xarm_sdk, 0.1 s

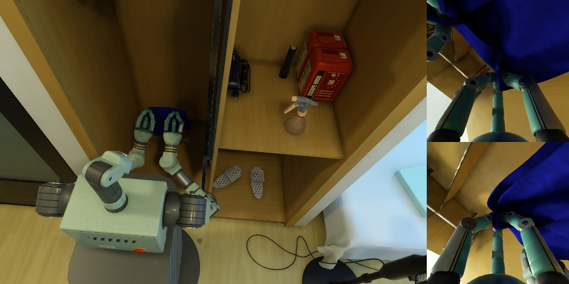R 581 -82 940, 86 -2 51, 22 92 -33, 2, tips 0 -9 147, 9 6 148, -6 4 146. L 582 46 939, 76 -19 63, 65 24 -72, 0, tips 0 9 148, 3 -6 147, -7 -3 148. Camera -264 -253 2003, 55 -2 -83, 6 -100 6
right.set_servo_cartesian([581.1, -82.3, 940.0, -32.8, 52.8, -40.4])
right.set_gripper_position(10)
right.move_thumb(0.0, -8.9, 147.0)
right.move_index(8.8, 5.6, 148.0)
right.move_middle(-6.3, 3.6, 146.4)
left.set_servo_cartesian([581.7, 45.7, 939.3, -48.8, 17.9, -89.1])
left.set_gripper_position(0)
left.move_thumb(0.0, 9.1, 147.7)
left.move_index(3.4, -5.8, 147.2)
left.move_middle(-6.7, -3.2, 147.9)

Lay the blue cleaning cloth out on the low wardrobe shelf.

right.set_servo_cartesian([579.2, -83.4, 945.2, -27.8, 49.7, -36.0])
right.set_gripper_position(175)
right.move_thumb(0.0, 13.1, 132.0)
right.move_index(-20.2, -11.4, 123.0)
right.move_middle(19.7, -11.4, 124.4)
left.set_servo_cartesian([579.7, 44.5, 943.4, -49.3, 17.8, -89.7])
left.set_gripper_position(276)
left.move_thumb(0.0, -23.2, 124.6)
left.move_index(-29.9, 17.7, 111.6)
left.move_middle(30.5, 17.7, 111.7)
